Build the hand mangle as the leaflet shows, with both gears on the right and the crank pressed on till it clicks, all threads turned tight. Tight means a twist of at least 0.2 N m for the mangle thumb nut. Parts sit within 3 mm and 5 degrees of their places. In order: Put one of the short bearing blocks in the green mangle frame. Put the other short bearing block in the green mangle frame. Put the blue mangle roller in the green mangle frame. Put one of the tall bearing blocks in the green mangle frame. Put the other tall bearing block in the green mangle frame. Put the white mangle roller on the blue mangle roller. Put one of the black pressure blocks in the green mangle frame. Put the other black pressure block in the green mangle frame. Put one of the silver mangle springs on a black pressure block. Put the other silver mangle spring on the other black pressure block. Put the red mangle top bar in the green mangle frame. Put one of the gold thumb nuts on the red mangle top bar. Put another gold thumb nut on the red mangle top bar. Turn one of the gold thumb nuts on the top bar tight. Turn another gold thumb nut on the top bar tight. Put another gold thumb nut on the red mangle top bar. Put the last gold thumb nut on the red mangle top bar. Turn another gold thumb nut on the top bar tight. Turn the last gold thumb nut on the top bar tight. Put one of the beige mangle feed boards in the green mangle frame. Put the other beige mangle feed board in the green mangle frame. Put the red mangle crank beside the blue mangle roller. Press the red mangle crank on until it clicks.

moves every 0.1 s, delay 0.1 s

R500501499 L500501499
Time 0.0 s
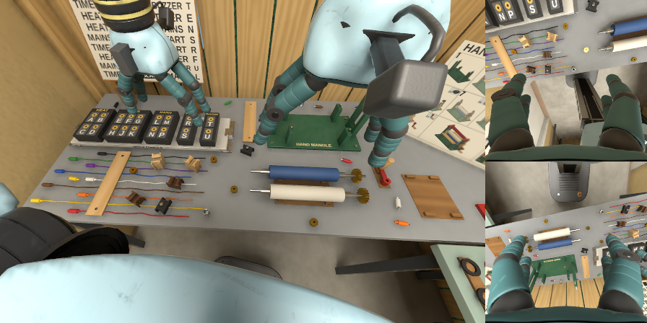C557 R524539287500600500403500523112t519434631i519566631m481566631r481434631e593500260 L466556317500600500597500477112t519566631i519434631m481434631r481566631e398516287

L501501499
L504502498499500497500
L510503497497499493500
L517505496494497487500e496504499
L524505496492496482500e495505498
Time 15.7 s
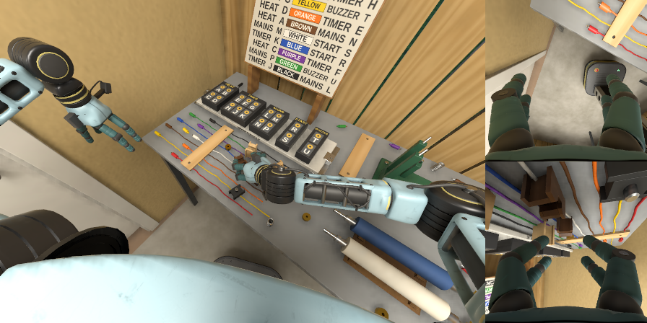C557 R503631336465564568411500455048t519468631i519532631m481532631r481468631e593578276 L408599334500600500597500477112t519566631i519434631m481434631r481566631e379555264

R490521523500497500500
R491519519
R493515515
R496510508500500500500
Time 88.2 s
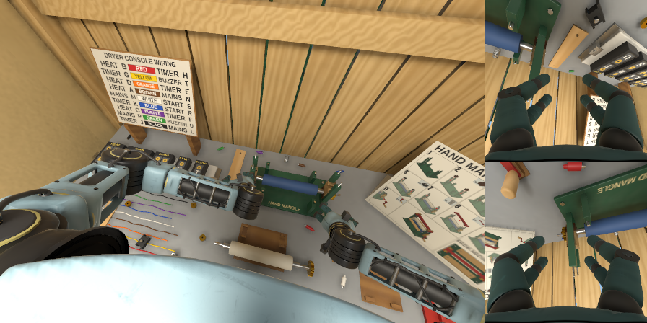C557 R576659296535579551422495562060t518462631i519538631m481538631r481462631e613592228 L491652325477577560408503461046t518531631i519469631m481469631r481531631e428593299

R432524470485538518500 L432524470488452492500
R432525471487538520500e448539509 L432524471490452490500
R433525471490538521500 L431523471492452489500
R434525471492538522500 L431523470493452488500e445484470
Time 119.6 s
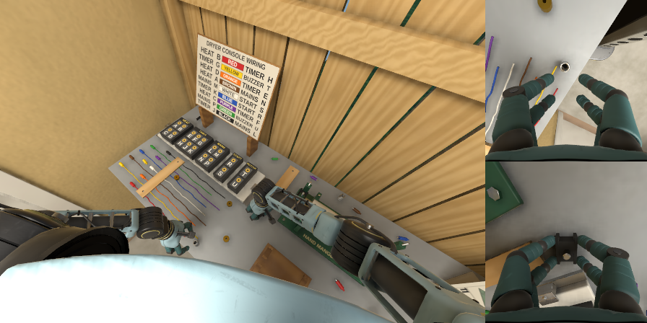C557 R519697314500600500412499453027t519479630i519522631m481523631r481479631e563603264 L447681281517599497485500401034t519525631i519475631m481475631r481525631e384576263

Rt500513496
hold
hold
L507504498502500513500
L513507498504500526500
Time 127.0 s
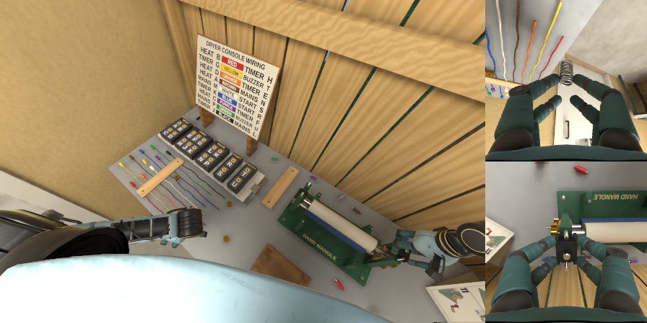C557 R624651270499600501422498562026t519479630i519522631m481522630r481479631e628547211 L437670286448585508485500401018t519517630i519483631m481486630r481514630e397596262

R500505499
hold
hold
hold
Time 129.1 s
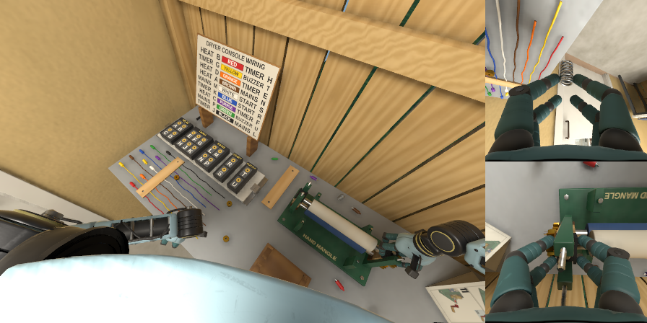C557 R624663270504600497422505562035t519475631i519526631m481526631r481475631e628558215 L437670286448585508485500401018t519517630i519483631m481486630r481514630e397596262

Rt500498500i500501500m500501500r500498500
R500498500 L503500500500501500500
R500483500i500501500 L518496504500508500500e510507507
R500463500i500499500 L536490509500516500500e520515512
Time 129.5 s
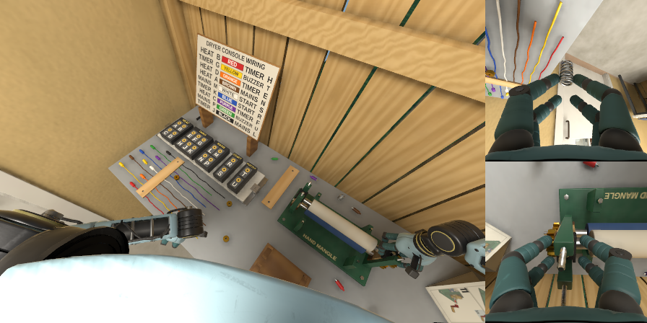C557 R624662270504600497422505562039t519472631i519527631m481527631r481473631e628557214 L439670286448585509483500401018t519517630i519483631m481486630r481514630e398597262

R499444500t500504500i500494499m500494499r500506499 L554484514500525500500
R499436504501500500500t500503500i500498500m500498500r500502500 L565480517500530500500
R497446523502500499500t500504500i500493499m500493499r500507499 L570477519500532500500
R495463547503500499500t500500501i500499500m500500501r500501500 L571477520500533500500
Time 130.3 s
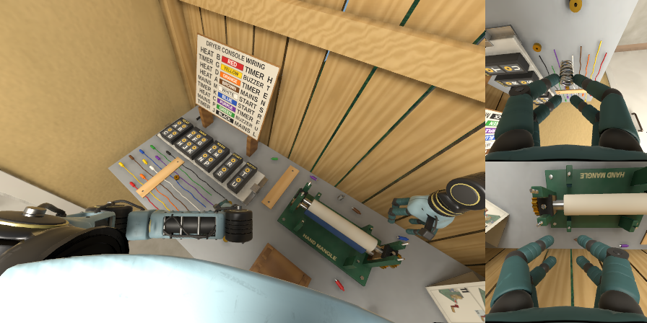C557 R621637296505600501422503562033t519475632i519524631m481524631r481476631e627562222 L485655300466585541422499437018t519517630i519483631m481486630r481514630e427608278

R491501576504500498500 L570477519500534499500
R491505575504500498500 L569477519500534499500
R491517570505500498500 L570477520500533499500
R492532562505500497500 L570477520500533499500
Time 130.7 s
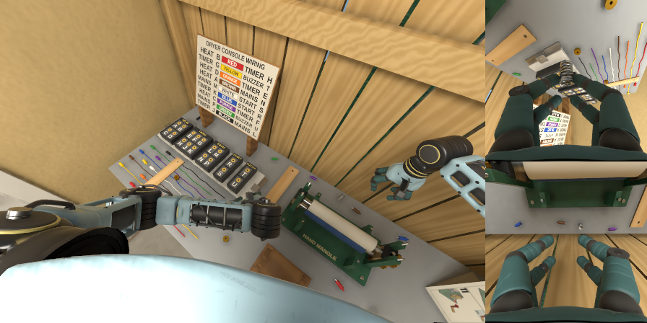C557 R618639321506600505422502563034t519475632i519525631m481525631r481475631e620575243 L510646308485585551404499473018t519517630i519483631m481486630r481514630e442606288

R494550544505500497500 L571477520500533499500
R496564526505500497500 L570477520500534499500
R498573510505500497500 L570477520500534499500
R499574502505499497500 L570478520500534499500
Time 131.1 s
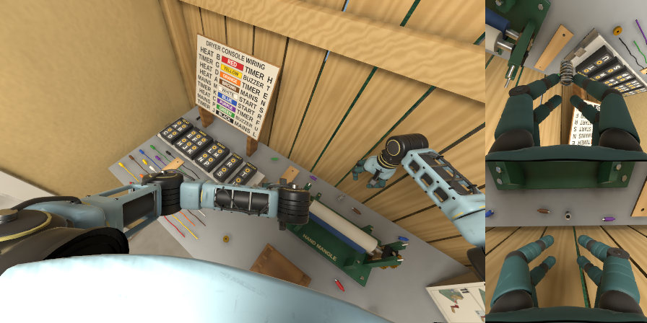C557 R617659334508599509422501563034t519475632i519525631m481525631r481475631e610584255 L535638315506585553401499513018t519517630i519483631m481486630r481514630e456599295

R499567499 L571481520500535499500
R499555498504500498500 L567489520500536498500
R499535498 L548510515499532498500
L526532509499525498500e503496502
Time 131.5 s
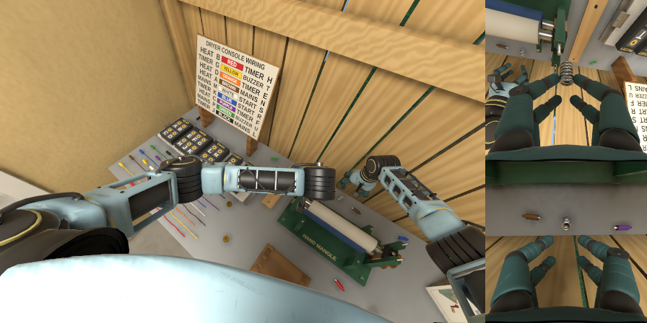C557 R616678334510599513422500563034t519475632i519525631m481525631r481475631e601590258 L558634322526585546414499552018t519517630i519483631m481486630r481514630e467591299

L508545503500515498500e497505497
L500545500
R499501499 L498532499
hold
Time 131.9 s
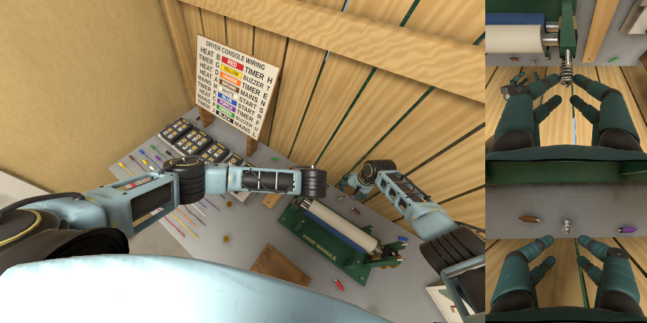C557 R617679334511598514422500563034t519475632i519525631m481525631r481475631e601591258 L561648323533584542422499563018t519517630i519483631m481486630r481514630e467593297

hold
hold
hold
hold
hold
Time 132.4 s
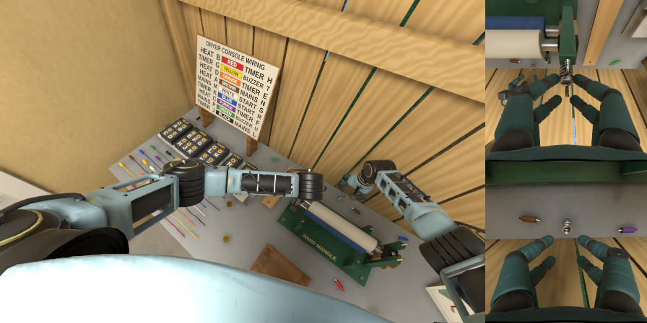C557 R617680334511598514422500563034t519475632i519525631m481525631r481475631e601591258 L561650323533584542422500562018t519517630i519483631m481486630r481514630e467594297

R499500499 L498500500
hold
R498500499
L498501499
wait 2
L499500499
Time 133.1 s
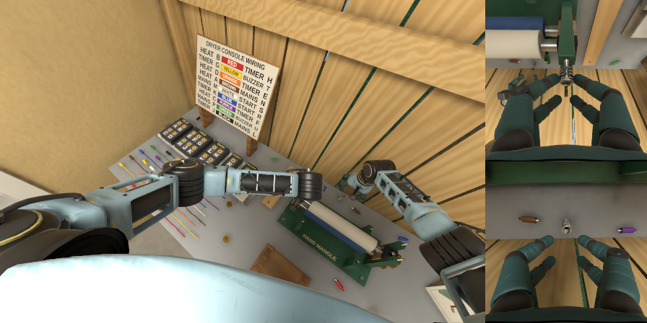C557 R616680334511598514422500563034t519475632i519525631m481525631r481475631e601591258 L561650323533584542422500562018t519517630i519483631m481486630r481514630e466594297

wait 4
L499501499500500501500
L499503500
L500505500
L500506499
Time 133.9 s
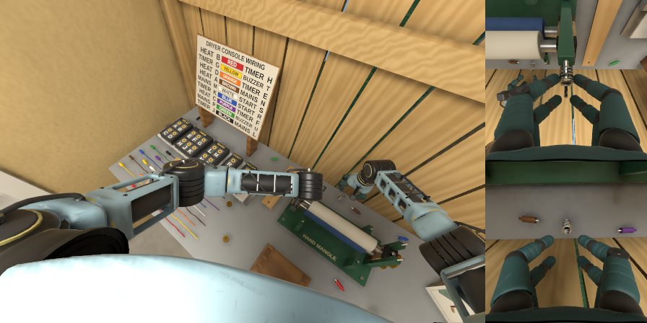C557 R616680334511598514422500563034t519475632i519525631m481525631r481475631e601591258 L561650324533585542422499562018t519517630i519483631m481486630r481514630e467594297

L499507499
L499507499
L499507499
L499506499
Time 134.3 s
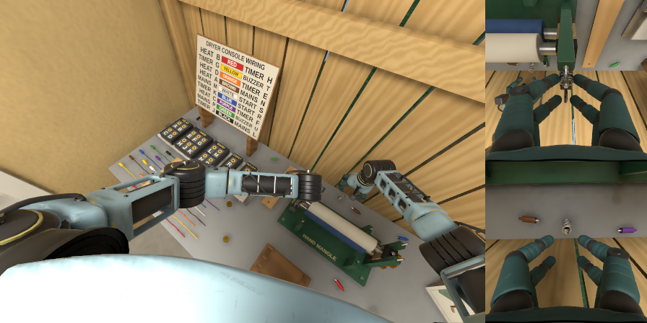C557 R616680334511598514422500563034t519475632i519525631m481525631r481475631e601591258 L561653323533585542422499562018t519517630i519483631m481486630r481514630e467594296

L499506499
L499506499
L499506499
hold
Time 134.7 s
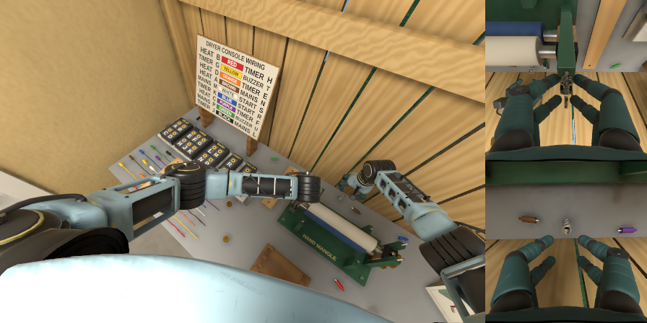C557 R616680334511598514422500563034t519475632i519525631m481525631r481475631e601591258 L561655323533585542422499562018t519517630i519483631m481486630r481514630e468595295

hold
L499500499
hold
L499500500
hold
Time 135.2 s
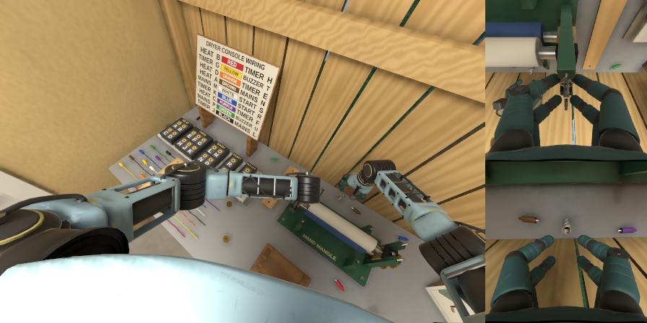C557 R616680334511598514422500563034t519475632i519525631m481525631r481475631e601591258 L561655323533585542422499562018t518517630i519483631m481486630r481514630e468595295

hold
hold
R498507496509500492500
R495515494518500484500
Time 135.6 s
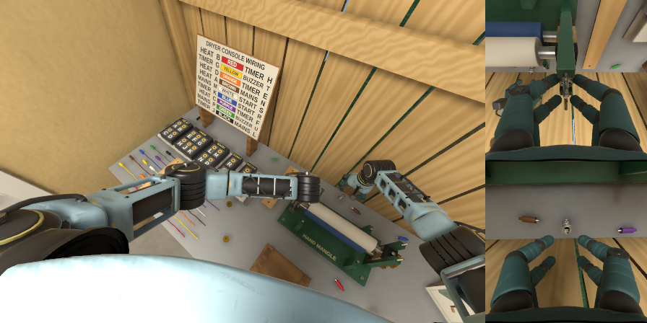C557 R617680334513598516422500563034t519475632i519525631m481525631r481475631e601591257 L561655323533585542422499562018t518517630i519483631m481486630r481514630e468595295

R494524494523500480500
R494527497523499482500
R498526502516499488500
R501522505t500506500i500494500m500495500r500506500
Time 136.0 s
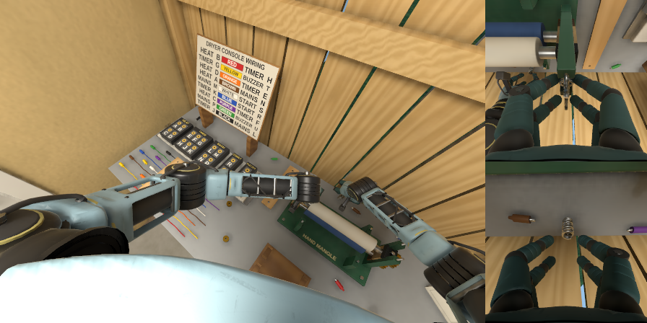C557 R616688333532586539422500563034t519475632i519525631m481525631r481475631e601597249 L561655324533585542422499562018t518517630i519483631m481486630r481514630e468595296

R503514505
Rt500506500m500495500
Rt500505500i500495500m500495500r500505500
Rt500504499i500496499m500496499r500504499
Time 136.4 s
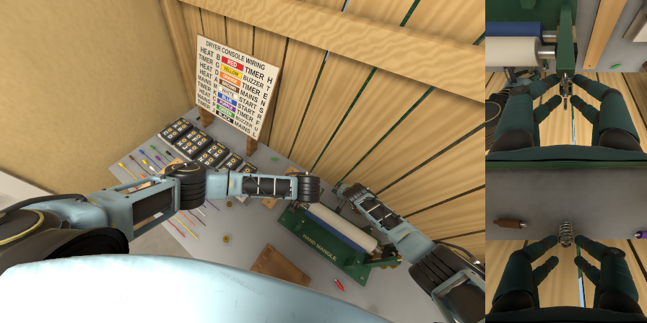C557 R617692335533585541422500562021t519482632i519519631m481520631r481481631e598599251 L561655324533585542422499562018t518517630i519483631m481486630r481514630e468595295

Rt500504498i500494498m500495498r500506498
Rt500503499i500497499m500498499r500503499
Rt500504499i500495498m500497499r500504499
Ri500495499
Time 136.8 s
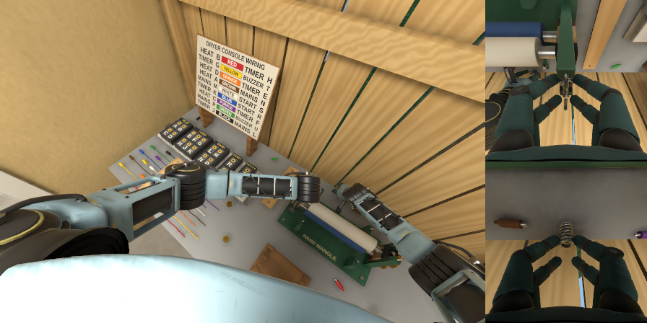C557 R617692335533585541422500562018t519484631i519518631m481516630r481486630e598599251 L561655324533585542422499562018t518517630i519483631m481486630r481514630e468595295

Rt500503499m500498500
hold
hold
hold
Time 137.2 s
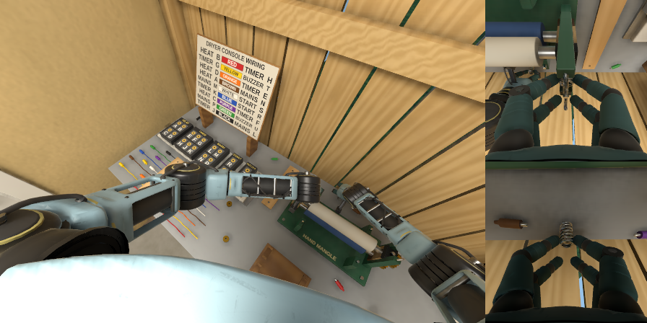C557 R617692335533585541422500562017t519484631i519518631m481514630r481487630e598599251 L561655324533585542422499562018t518517630i519483631m481486630r481514630e468595295

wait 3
R500501499 Lt500499500i500502499
Lt500501500i500501500
Lt500502500i500498500m500498500r500502500
R499500499 Lt500504500i500496500m500495500r500505500
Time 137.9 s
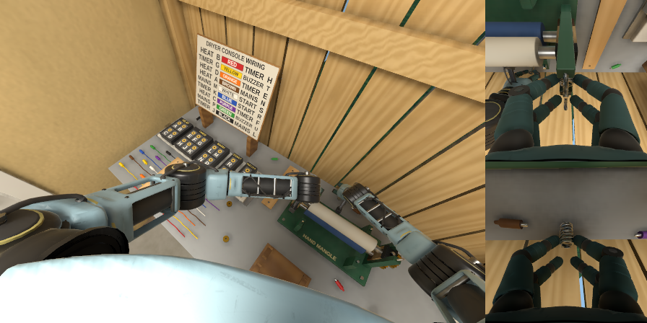C557 R617692335533585541422500562017t519484631i519518631m481514630r481487630e598599251 L561655324533585542422499562019t518518631i519483631m481485630r481514630e468595296

Li500496500
Li500496500m500496500r500505500
Lt500502500i500497500m500496501r500504501
Lr500504501
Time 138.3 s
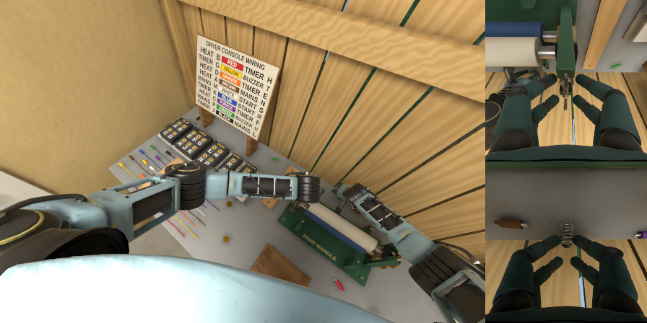C557 R617692334533585541422500562017t519484631i519518631m481514630r481487630e598599251 L561655324533585542422499562027t518522631i519478631m481480630r481520630e468595295

R499495499 L496491495m500497501
R499484499 L490475488
R497470499500499500500 L481459484
R492457500500498500500 L471450487
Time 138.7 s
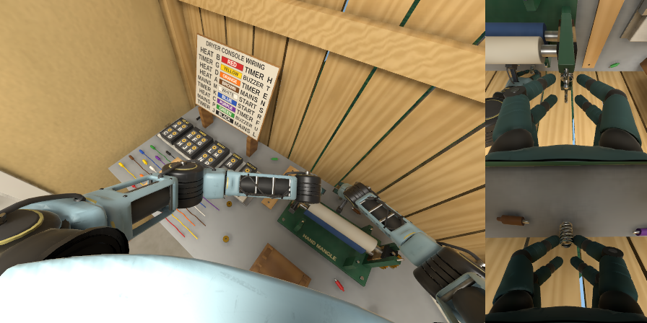C557 R616687334533585541422500562017t519484631i519518631m481514630r481487630e601597248 L558648320533585542422500562029t518523631i519477631m481478631r481522631e464594297

R484449500500496500500 L457455493500499501500m500499500
R475443501500493500500 L441471499
R467439501500491500500 L428487503
R463437501501490500500 L420496505
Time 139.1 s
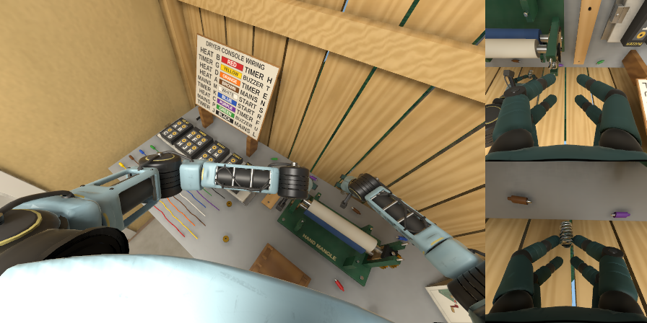C557 R609668335530585543418500557017t519484631i519518631m481514630r481487630e610591243 L540635319532585542421499562029t518523631i519477631m481477631r481522631e446593302

R461436501501490500500 L418500505
R461436501500489500500 L419501504
R462436501500489500500 L419501504
R463436502500489500500e509482508 L420501504
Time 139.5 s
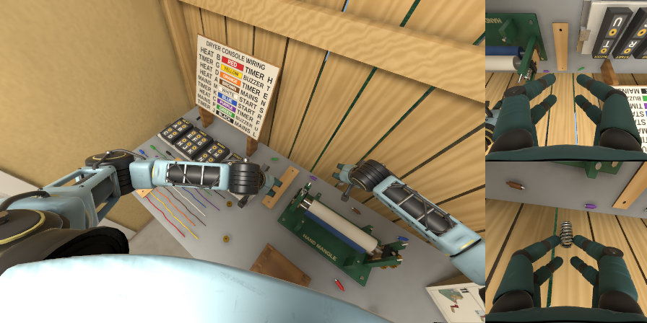C557 R596646335525585547411500546017t519484631i519518631m481514630r481487630e615585241 L513635321533585542422499562029t518523631i519477631m481477631r481522631e419589299

R465442502500491500500 L419501504
R469450501500492500500 L419502504
R477464500500494501500 L419501504
R487480500 L420501504
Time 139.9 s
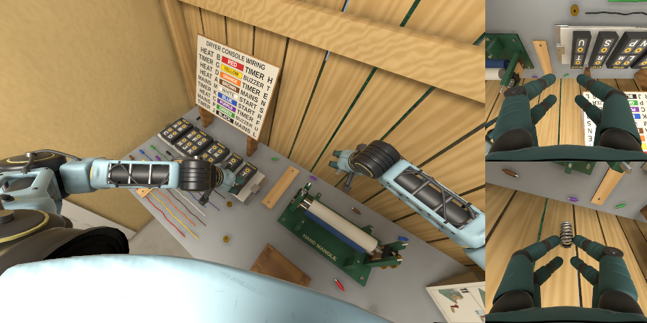C557 R586628335520584550407500537017t519484631i519518631m481514630r481487630e617581244 L486635322532585542421499562029t518523631i519477631m481477631r481522631e394574287

L421500503
L421500504
R500500499500500500500 L427500504
L436500504
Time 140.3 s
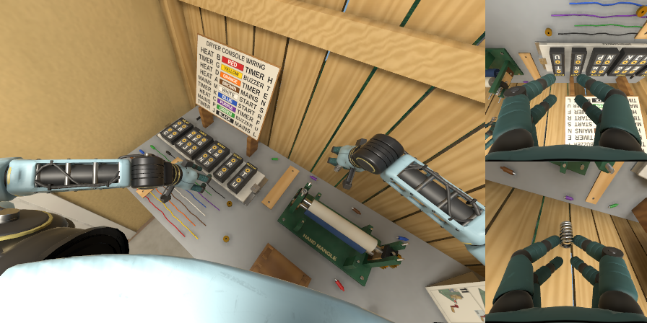C557 R585626336519585550407500536017t519484631i519518631m481514630r481487630e617580245 L459635324532585542421499562029t518523631i519477631m481477631r481522631e380553271

R500501499 L453500502
L474501501
L490501500
hold
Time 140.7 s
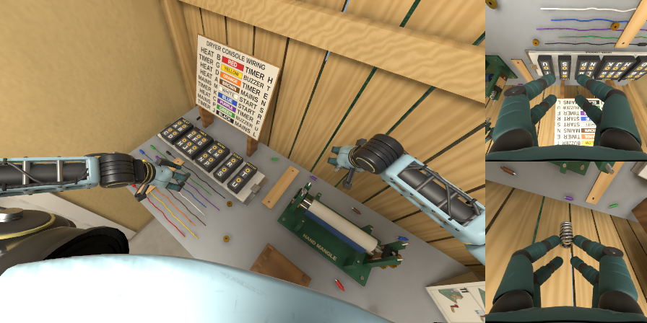C557 R585626336519585550407500536017t519484631i519518631m481514630r481487630e617581245 L447635324532585542421499562029t518523631i519477631m481477631r481522631e379544265

hold
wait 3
L502501498
hold
hold
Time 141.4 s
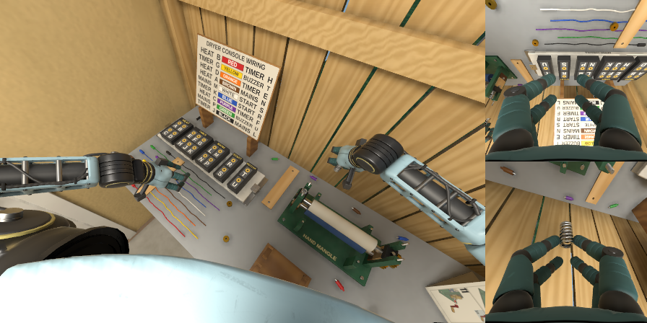C557 R585626336519585550407500536017t519484631i519518631m481514630r481487630e617581245 L447635324532585542421499562029t518523631i519477631m481477631r481522631e378544265

hold
hold
B500499494
B499496483
L501501499 B499492468
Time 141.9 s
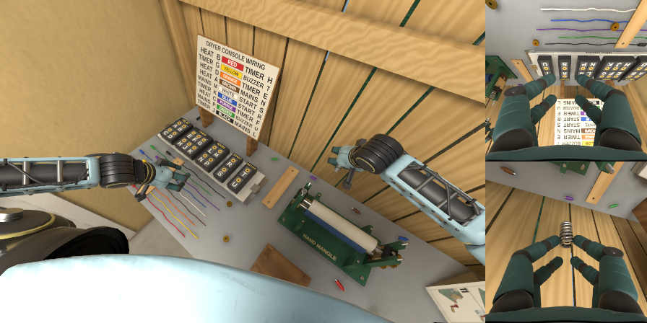C557 R585626336519585550407500536017t519484631i519518631m481514630r481487630e618581244 L447635324532585542421499562029t518523631i519477631m481477631r481522631e380544266

B498489455
B497487444
B496485435
B496484428
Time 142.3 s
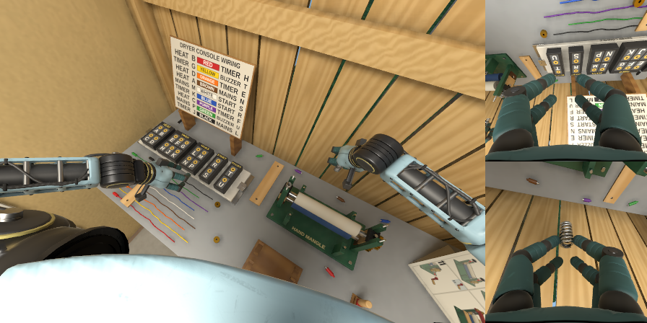C557 R585626336519585550407500536017t519484631i519518631m481514630r481487630e618580241 L447635324532585542421499562029t518523631i519477631m481477631r481522631e380544267

R500500498 B496483423
B496482422
B496482423
B497483426
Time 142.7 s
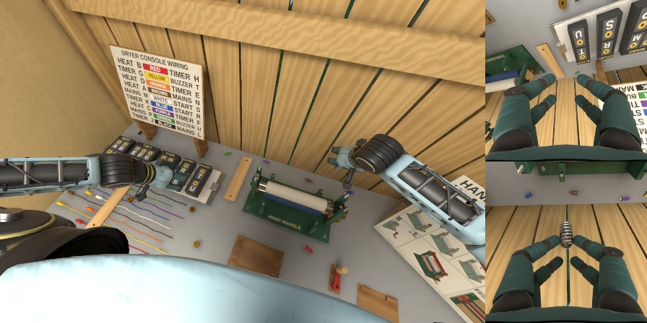C557 R585626336519585550407500536017t519484631i519518631m481514630r481487630e619580241 L447635324532585542421499562029t518523631i519477631m481477631r481522631e381544268

B497485432
B497487441
B497489452
B498491464
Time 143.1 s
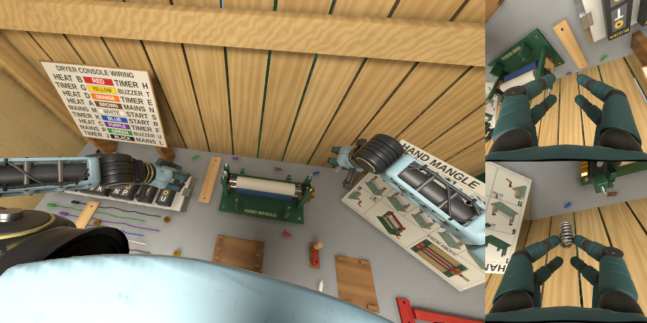C557 R584626336519585550407500536017t519484631i519518631m481514630r481487630e618580243 L447635324532585542421499562029t518523631i519477631m481477631r481522631e379544266

B499495477
hold
hold
hold
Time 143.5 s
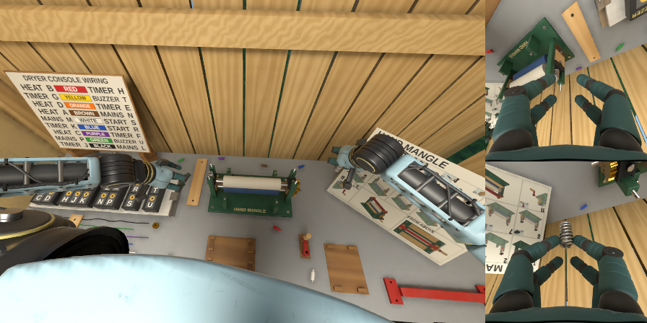C557 R584626336519585550407499536017t519484631i519518631m481514630r481487630e616580245 L447635324532585542421499562029t518523631i519477631m481477631r481522631e378544265

hold
hold
hold
R500503499 L500503499
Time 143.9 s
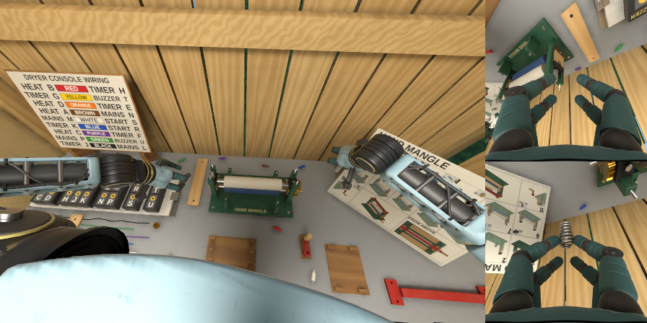C557 R585626336519585550407500536017t519484631i519518631m481514630r481487630e617580245 L447635324532585542421499562029t518523631i519477631m481477631r481522631e378544265

R499510499e500509500 L499510499e500509500
R499519499e500518500 L500520499e500518500
R500528499e500526500 L500528499e500527501
R501532499e499529499 L500532499e500530502
